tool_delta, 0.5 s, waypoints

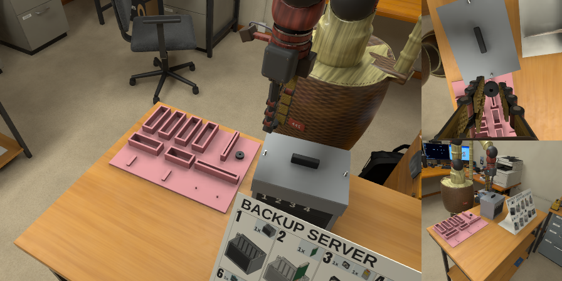R 137 441 484, 0 100 0, -55 0 -84, 24. Camera 737, 1 72 69, 100 -2 0

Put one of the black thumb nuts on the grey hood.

R500500535500500499476
